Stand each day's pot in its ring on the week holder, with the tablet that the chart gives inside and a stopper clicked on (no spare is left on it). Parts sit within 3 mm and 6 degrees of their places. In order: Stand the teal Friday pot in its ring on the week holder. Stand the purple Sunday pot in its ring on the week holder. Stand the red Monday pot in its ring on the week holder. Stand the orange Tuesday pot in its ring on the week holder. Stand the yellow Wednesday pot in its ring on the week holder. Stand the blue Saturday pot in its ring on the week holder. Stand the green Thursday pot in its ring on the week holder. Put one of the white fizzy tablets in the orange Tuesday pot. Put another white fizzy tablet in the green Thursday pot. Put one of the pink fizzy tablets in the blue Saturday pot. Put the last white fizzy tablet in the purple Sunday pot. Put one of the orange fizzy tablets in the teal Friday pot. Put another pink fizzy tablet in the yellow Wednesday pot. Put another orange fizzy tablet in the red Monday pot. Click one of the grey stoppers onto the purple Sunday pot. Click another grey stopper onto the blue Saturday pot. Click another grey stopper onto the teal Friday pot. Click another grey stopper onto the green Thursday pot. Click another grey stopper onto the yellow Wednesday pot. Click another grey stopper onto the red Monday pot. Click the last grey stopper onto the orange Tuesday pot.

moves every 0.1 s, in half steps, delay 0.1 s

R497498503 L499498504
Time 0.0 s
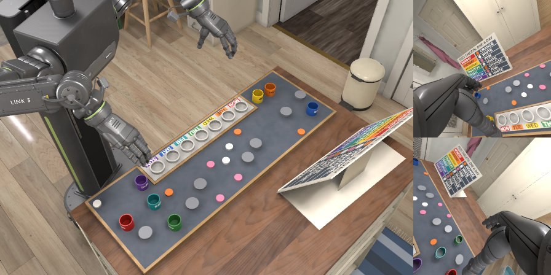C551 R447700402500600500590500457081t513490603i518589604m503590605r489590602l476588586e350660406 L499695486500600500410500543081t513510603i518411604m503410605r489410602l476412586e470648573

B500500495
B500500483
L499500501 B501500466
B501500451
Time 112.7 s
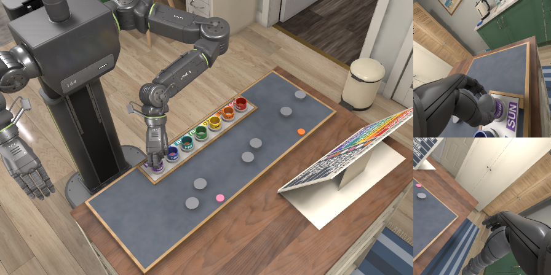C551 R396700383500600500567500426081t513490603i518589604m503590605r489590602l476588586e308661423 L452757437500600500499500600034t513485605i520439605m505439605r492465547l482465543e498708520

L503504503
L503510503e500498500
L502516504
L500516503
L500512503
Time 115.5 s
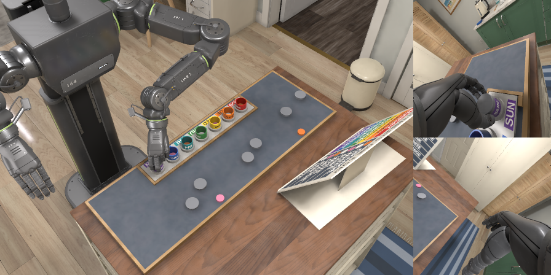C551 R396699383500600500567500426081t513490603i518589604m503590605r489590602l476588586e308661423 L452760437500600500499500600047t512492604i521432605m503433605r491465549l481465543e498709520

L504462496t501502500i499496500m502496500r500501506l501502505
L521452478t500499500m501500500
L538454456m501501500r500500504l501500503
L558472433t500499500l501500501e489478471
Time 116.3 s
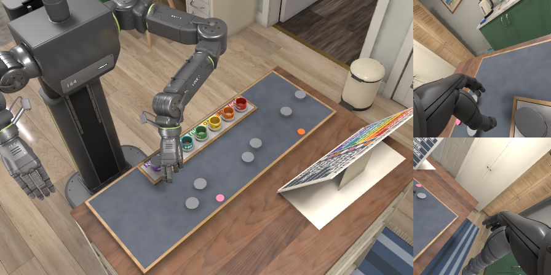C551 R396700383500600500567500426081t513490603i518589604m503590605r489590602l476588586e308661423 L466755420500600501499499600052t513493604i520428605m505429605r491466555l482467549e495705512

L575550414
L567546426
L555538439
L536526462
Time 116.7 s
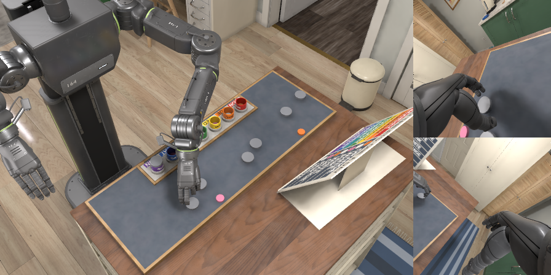C551 R396700383500600500567500426081t513490603i518589604m503590605r489590602l476588586e308661423 L477762407499600501499499600052t513493604i520428605m505429605r491466555l482467550e490710504

hold
hold
hold
hold
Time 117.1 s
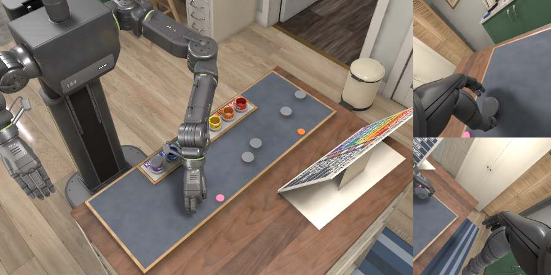C551 R396699383500600500567500426081t513490603i518589604m503590605r489590602l476588586e308661423 L480764404500600500499500600052t513493604i520428605m505429605r491466555l482467550e488712502

hold
L501512501t500494500i500505500m500505500
L501522501e494506492
L501526501t500494500i500505500m500505500
L499522501t500496500i500505500m500505500
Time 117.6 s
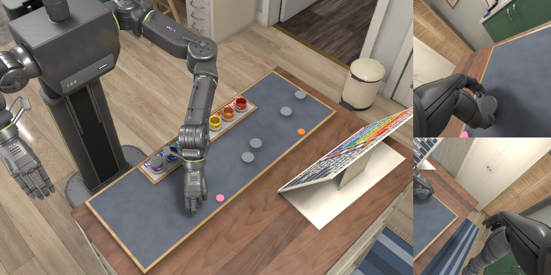C551 R396700383500600500567500426081t513490603i518589604m503590605r489590602l476588586e308661423 L480767404500600500499500600042t513488604i520433605m505434605r491466555l482467550e488712501

Lt500496500i500505500m500505500
L500506503t500496500i500505500m500505500
Lt500501500i500505500m500501500
L500498506t500496500i500501500m500502500
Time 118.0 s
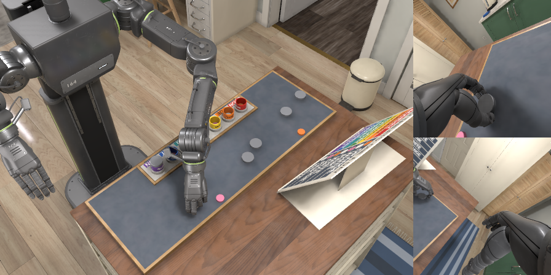C551 R396699383500600500567500426081t513490603i518589604m503590605r489590602l476588586e308661423 L480768404500600500499500600036t513486604i520438605m505438606r491466555l482467550e488713501

L497486511t501488498i499504499m500505498r500500498l501500499
L494474521t502481496i499507498m500508497l501500498
L482462549i499508498r500500497
L473458579t501482496i499510498m500509497l501500498
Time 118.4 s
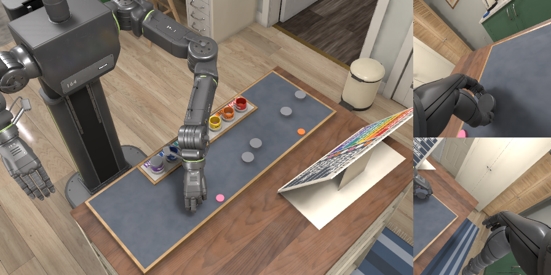C551 R396700383500600500567500426081t513490603i518589604m503590605r489590602l476588586e308661423 L479766406500600500499500600034t513484604i520438605m505438605r491466553l482467548e490711504

L462458607r500500498l500500498
L457456624r500500498l500500498e551474595
L451458633t501482496r500500498l500500498e547470599
L450458634
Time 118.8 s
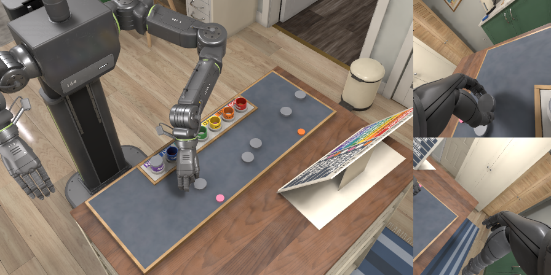C551 R396699383500600500567500426081t513490603i518589604m503590605r489590602l476588586e308661423 L473759424501600499499501600033t513484604i520438605m505439605r492466551l482467546e498707518

L451466630r500500498l500499498
L457478619
L466496594
L475510570r500499498l500499499
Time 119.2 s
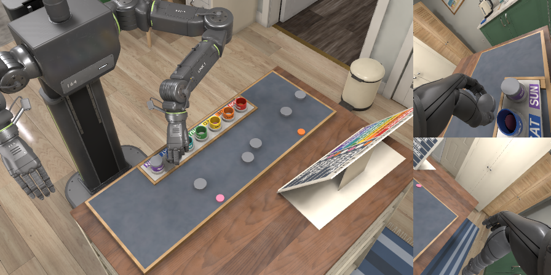C551 R396699383500600500567500426081t513490603i518589604m503590605r489590602l476588586e308661423 L466755442501600499499501600033t513484604i520438605m505439605r492466549l482466544e502705532

L486514541
hold
L496504510
hold
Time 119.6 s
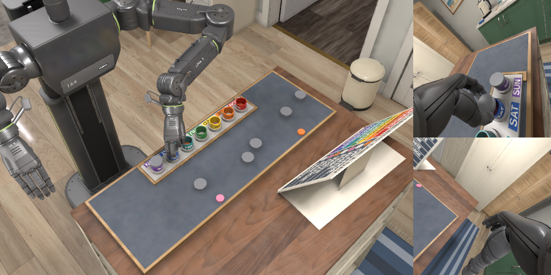C551 R396699383500600500567500426081t513490603i518589604m503590605r489590602l476588586e308661423 L464757447500600500499500600033t513484604i520438605m505439605r492465548l482465543e502706535

hold
hold
L499502501
L499508501
L499514501
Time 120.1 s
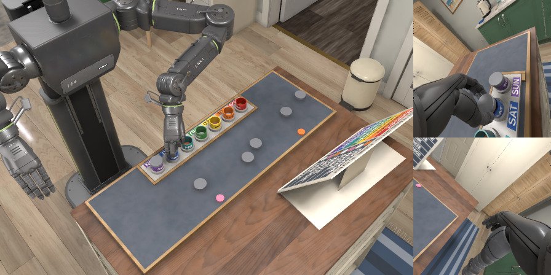C551 R396699383500600500567500426081t513490603i518589604m503590605r489590602l476588586e308661423 L464757447500600500499500600033t513484604i520438605m505439605r492465547l482465543e502707535

L500516503
L500514503
L500512503
hold
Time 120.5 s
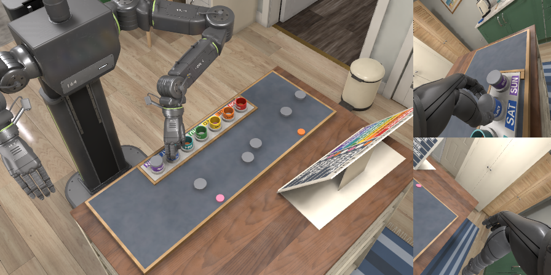C551 R396699383500600500567500426081t513490603i518589604m503590605r489590602l476588586e308661423 L464759447500600500499500600033t513484604i520438605m505439605r492465547l482465543e502708535

hold
hold
L500508503t502477494i499511498m500511497r500499500
L500512503t504464486i498518495m499517494
L500516503t505458480i498522493m499521492
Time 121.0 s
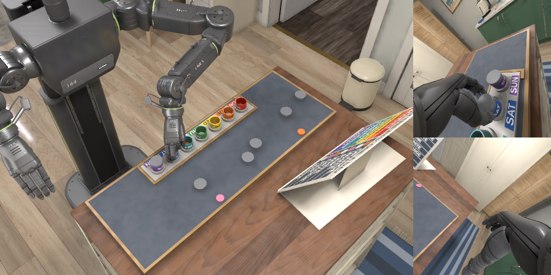C551 R396699383500600500567500426081t513490603i518589604m503590605r489590602l476588586e308661423 L464760447500600500499500600032t513484604i520439605m505439605r492465548l482465543e502708535

L500522503t505457480i497523493m499522492
L501524501
L501528501m500522491r500499499
L501528501
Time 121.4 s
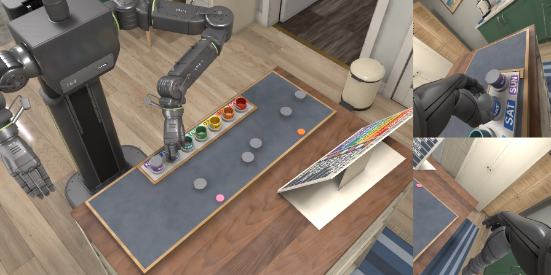C551 R396699384500600500567500426081t513490603i518589604m503590605r489590602l476588586e309661423 L463760447500600499499501600031t512483604i520439605m504440605r492464547l482465543e502709535

hold
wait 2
L500514503t504466487i498517495m499516494
L500504503t501487498i499506499m500506499
L500500503t500501500i500499500m500500501
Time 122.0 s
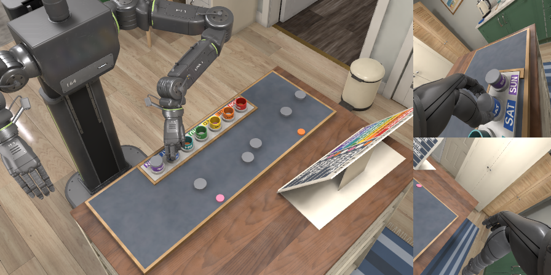C551 R396699383500600500567500426081t513490603i518589604m503590605r489590602l476588586e309661423 L463761447500600499499501600032t512484604i520440605m505440604r492464547l482465543e502709535

L502500504i500498500m501499500
L502498504t500501500i500498500m500498500
L499496504t500501500i500498500m500498500
L499492504t500505499i500495500m500494500r500501501l500500501
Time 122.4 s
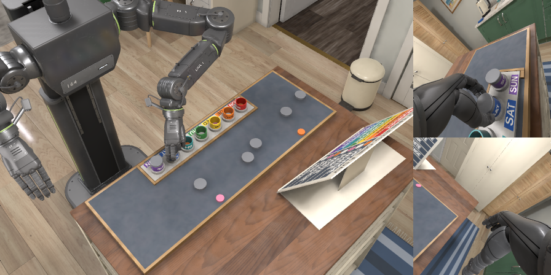C551 R396700383500600500567500426081t513490603i518589604m503590605r489590602l476588586e308661423 L464761447500600500499500600038t512487604i520437605m505438604r492464547l482465543e502709535

L499490501t500508499i500490500m500489500l501502502e500490497
L500476500t500506500i500492500m500492500r500502505l500502504e501482499
L505462494t500502501i500497501m500497501r500501503l500501503e501474496
L522450474500496500500r500502503
